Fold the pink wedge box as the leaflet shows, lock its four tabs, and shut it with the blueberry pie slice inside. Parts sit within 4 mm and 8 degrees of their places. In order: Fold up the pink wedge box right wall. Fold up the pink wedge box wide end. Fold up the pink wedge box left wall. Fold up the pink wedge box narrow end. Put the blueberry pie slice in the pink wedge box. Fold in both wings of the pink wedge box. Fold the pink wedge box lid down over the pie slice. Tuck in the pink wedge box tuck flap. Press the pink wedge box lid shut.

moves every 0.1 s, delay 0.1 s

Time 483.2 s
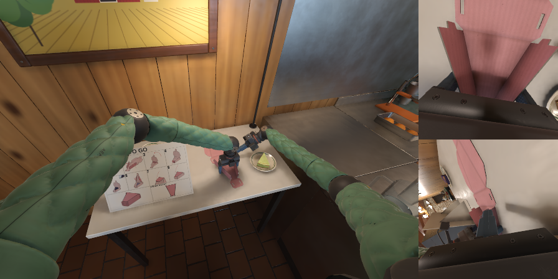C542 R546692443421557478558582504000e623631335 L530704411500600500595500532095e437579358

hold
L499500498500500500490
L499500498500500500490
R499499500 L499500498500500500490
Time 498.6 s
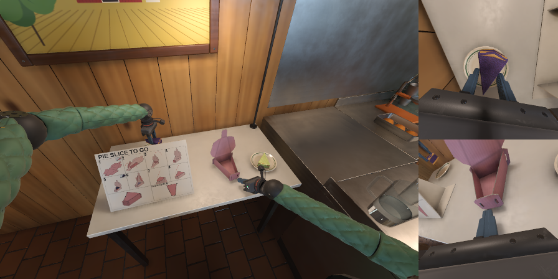C542 R543693388443556561582529550000e662641266 L417674448500600501495500400039e371567341

L543476491500471499500e518491513
L542475490500471499500e518489512
L541475490499471500500
L542475490499471500500
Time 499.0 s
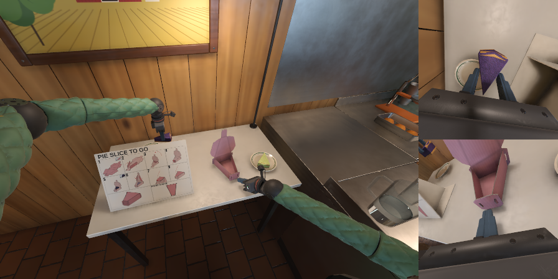C542 R542693388443556561582529550000e662641266 L437664445499600500541501409039e375560344

L543476490500471499500
L542476491500471499500e523490512
Re498501506 L543475491500471500500
L542474491500471500500
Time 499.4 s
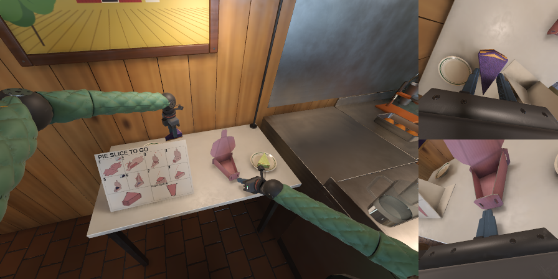C542 R542694388443556561582529550000e661642266 L453656442500600500571500429039e381555347

Re498504507 L543476490500471500500e526492512
L541474491500471500500e528488512
L542477486500471500500e527489511
L541480482500471499500e523493509
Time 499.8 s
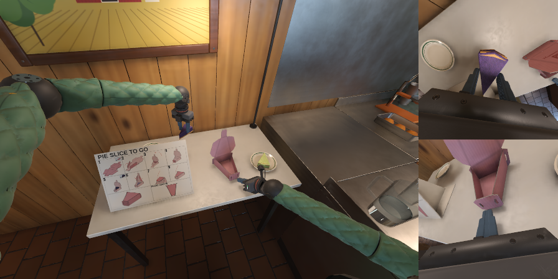C542 R542693388443556561582529550000e661641266 L471646438499600500593501464039e389547351

L540484474500473499500e521492508
R499499498 L538492464500474500500e517495506
L535496457500477500500e514495505
L530502454500480500500e511498504
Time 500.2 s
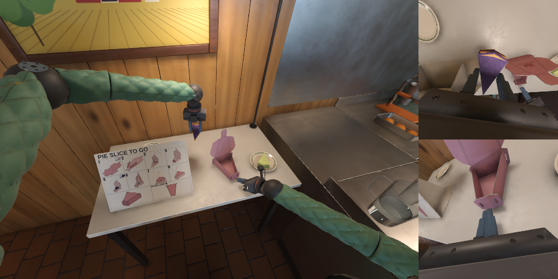C542 R542693388443556561582529550000e661642266 L487641427499600500600501502039e393542352

L528505451500482499500e508501503
L528507453500483499500e513502505
L530514460500484500500
L534522470500486500500
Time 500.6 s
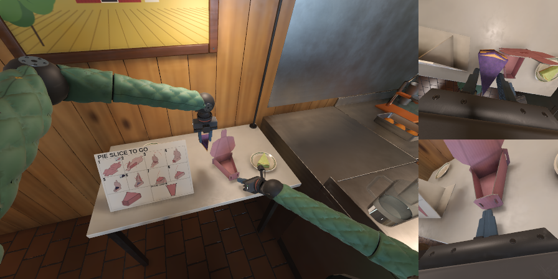C542 R542693388443556561582529550000e661642266 L501645407500600500595500530039e397540354

L536533485500491500500
L534537502500495500500e541533513
L530540512e543535512
L528540516e542538509
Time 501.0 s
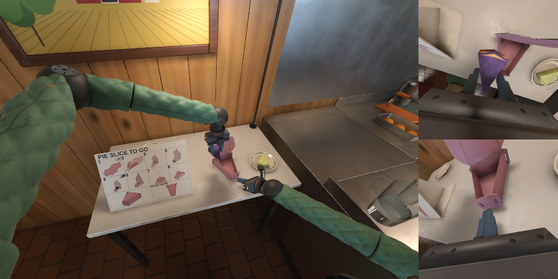C542 R542694388443556561582529550000e661642266 L514659405499600500592501539039e411551358

L528541517e544539507
L527538517e542539504
L521530513e536534502
L515522509e530526501
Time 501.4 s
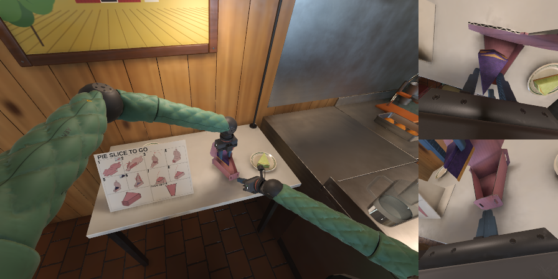C542 R542694388443556561582529550000e660642266 L525676412499600499592501539039e426564360

L508510505
hold
hold
hold
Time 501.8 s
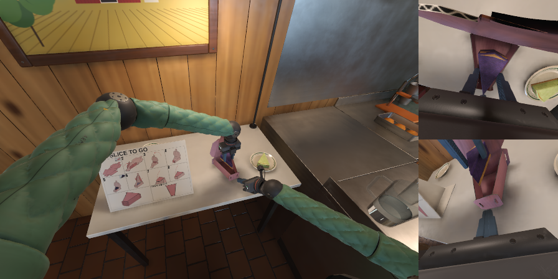C542 R541694388443556561582529550000e660642266 L529681414499600500592501539039e429567360

L499498499
hold
L499504500
L499513501
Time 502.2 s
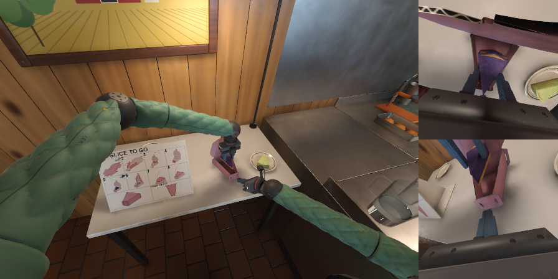C542 R542694388443556561582529550000e660642266 L529681414499600500592501539039e429567360

L499523501
L499529500
L498528500e515526497
L499523499e514522497
